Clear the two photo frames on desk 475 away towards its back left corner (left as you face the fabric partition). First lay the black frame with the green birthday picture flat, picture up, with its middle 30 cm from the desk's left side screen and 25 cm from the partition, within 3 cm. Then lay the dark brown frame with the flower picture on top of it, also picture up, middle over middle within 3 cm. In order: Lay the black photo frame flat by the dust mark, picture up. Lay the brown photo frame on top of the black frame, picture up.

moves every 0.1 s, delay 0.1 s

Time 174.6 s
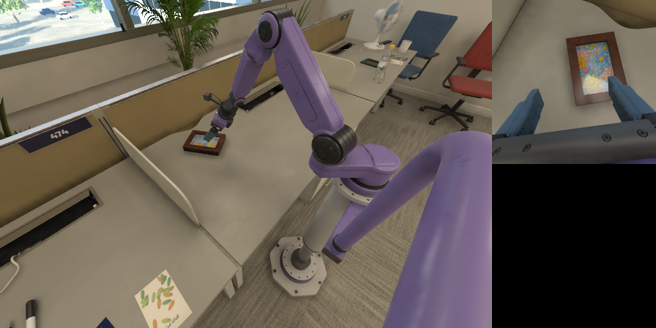C548 R458631415444580519519490598094e515528376

hold
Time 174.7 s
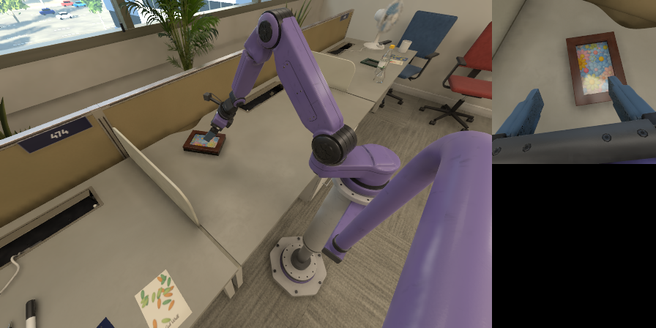C548 R458631415444580519519490598094e515528376

done
